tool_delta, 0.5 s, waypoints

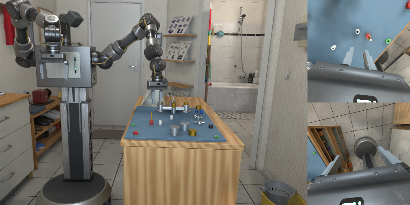R -506 148 1255, 0 100 0, -100 0 -3, 110. L 25 291 1374, 0 100 0, -97 0 -24, 30. Base. Camera 1292, 1 21 98, 100 -3 0

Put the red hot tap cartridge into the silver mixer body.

R500500500 L533535515500500500500 B500500500
